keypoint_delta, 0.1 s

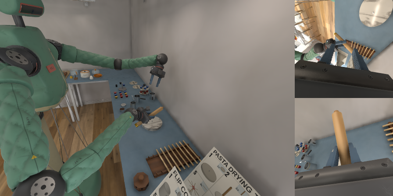R 46 563 778, 64 45 62, 53 33 -78, 27. L 62 389 948, -29 82 -49, 89 42 19, 49. Base. Camera 789, 1 48 88, 100 -3 0

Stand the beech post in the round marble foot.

R498498516508487496484467540 L500500500 B500500500
